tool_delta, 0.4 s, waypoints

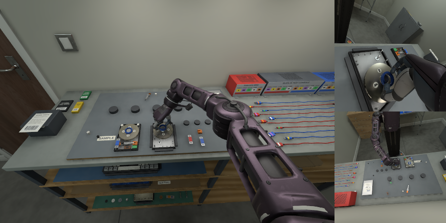R -23 488 418, 0 100 0, -84 0 -55, 18, tips 14 18 91, 14 58 92, 5 38 53, -8 35 47, -18 35 42. Base. Camera 1370, 0 68 73, 100 0 0

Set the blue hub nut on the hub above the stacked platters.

R502501501501501500485t500506498i501492497m500500500r500499501l500500500 B500500500
